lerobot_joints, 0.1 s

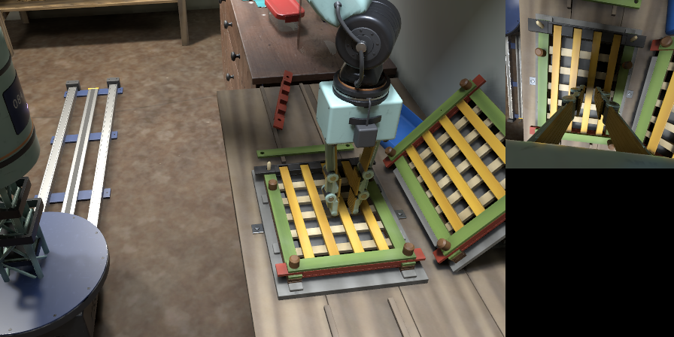R joints 29 58 81 0 41 -119, 829 -448 44, 0 0 -100, 100 0 0, 27. Torso joints 165. Camera 563 -1142 706, 10 77 -63, 99 -13 -1
{"j1.pos": 29.3, "j2.pos": 57.9, "j3.pos": 81.1, "j4.pos": 0.0, "j5.pos": 41.2, "j6.pos": -119.3, "grip.pos": 15, "t1.pos": 164.9}

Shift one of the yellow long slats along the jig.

{"j1.pos": 29.3, "j2.pos": 58.1, "j3.pos": 81.1, "j4.pos": 0.0, "j5.pos": 41.0, "j6.pos": -119.3, "grip.pos": 0, "t1.pos": 165.0}
